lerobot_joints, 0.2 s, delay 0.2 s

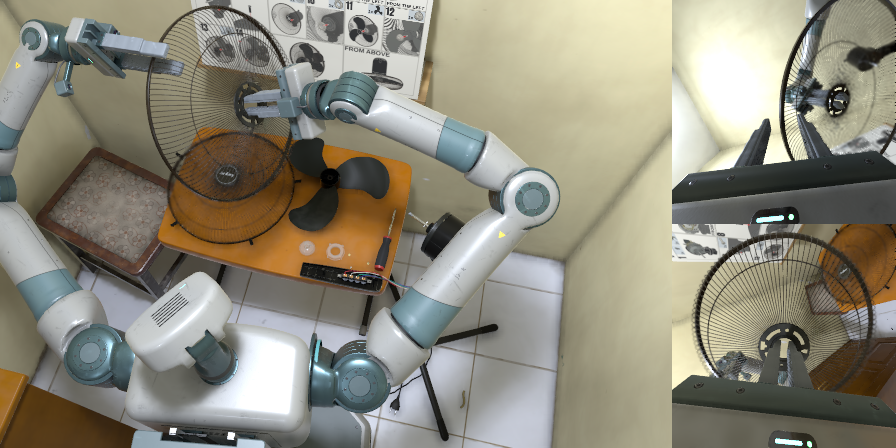R joints 121 42 -84 111 -62 46 125, 547 11 1292, 27 82 -50, -62 -25 -75, 13. L joints 98 49 -60 89 -9 62 25, 542 130 1422, -21 -97 10, 20 -14 -97, 50. Torso joints 626. Base. Camera -163 -246 2259, 43 6 -90, 8 -100 -3
{"right_j1.pos": 120.5, "right_j2.pos": 42.1, "right_j3.pos": -83.6, "right_j4.pos": 111.2, "right_j5.pos": -62.4, "right_j6.pos": 45.9, "right_j7.pos": 124.8, "right_grip.pos": 10, "left_j1.pos": 97.7, "left_j2.pos": 48.6, "left_j3.pos": -59.7, "left_j4.pos": 88.6, "left_j5.pos": -9.4, "left_j6.pos": 61.6, "left_j7.pos": 25.0, "left_grip.pos": 39, "t1.pos": 626.1, "forward.pos": 0.0, "left.pos": 0.0, "turn_left.pos": 0.0}

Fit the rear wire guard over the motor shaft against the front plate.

{"right_j1.pos": 120.5, "right_j2.pos": 42.2, "right_j3.pos": -83.5, "right_j4.pos": 111.3, "right_j5.pos": -62.4, "right_j6.pos": 45.7, "right_j7.pos": 124.8, "right_grip.pos": 17, "left_j1.pos": 97.7, "left_j2.pos": 48.6, "left_j3.pos": -59.7, "left_j4.pos": 88.7, "left_j5.pos": -9.4, "left_j6.pos": 61.4, "left_j7.pos": 25.1, "left_grip.pos": 0, "t1.pos": 626.3, "forward.pos": 0.1, "left.pos": 0.0, "turn_left.pos": 0.0}
